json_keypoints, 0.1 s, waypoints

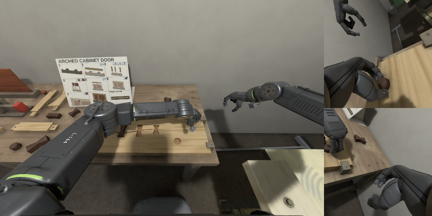R 549 -361 126, 0 0 -100, 86 52 0, 33, tips 13 16 105, 20 62 105, 6 62 106, -8 34 55, -18 33 50. L 502 -165 54, 12 6 -99, -50 87 -1, 27, tips 13 -18 105, 20 -59 106, 6 -58 106, -8 -35 48, -18 -35 43. Base. Head 0 48. Camera 133 -2 584, 67 0 -74, 0 -100 0
{"right": {"points": [549.5, -360.9, 246.3, 526.4, -374.7, 126.4, 571.8, -347.2, 126.2], "thumb": [12.8, 16.5, 104.8], "index": [19.5, 61.8, 104.9], "middle": [5.7, 62.5, 105.8], "ring": [-8.1, 33.5, 55.0], "little": [-17.6, 32.7, 49.7]}, "left": {"points": [487.5, -172.1, 173.0, 490.0, -144.7, 53.8, 513.5, -185.9, 54.3], "thumb": [13.1, -18.3, 104.6], "index": [20.1, -59.0, 105.5], "middle": [5.6, -57.6, 105.5], "ring": [-8.1, -35.2, 48.1], "little": [-18.4, -35.1, 43.4]}, "base": [0.0, 0.0, 0.000], "head": [0.000, 0.836]}

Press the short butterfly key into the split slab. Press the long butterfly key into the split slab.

{"right": {"points": [549.1, -360.9, 246.4, 525.9, -374.8, 126.5, 571.6, -347.1, 126.3], "thumb": [12.8, 14.9, 105.0], "index": [19.5, 61.9, 104.8], "middle": [5.7, 62.5, 105.7], "ring": [-8.1, 34.0, 54.4], "little": [-17.9, 33.1, 49.2]}, "left": {"points": [489.7, -169.9, 203.7, 484.8, -137.2, 84.3, 519.7, -187.4, 84.8], "thumb": [13.1, -12.9, 104.6], "index": [20.0, -66.5, 105.5], "middle": [5.6, -65.9, 105.5], "ring": [-8.1, -34.7, 51.1], "little": [-18.4, -33.6, 44.9]}, "base": [-0.3, 0.3, 0.000], "head": [-0.001, 0.833]}
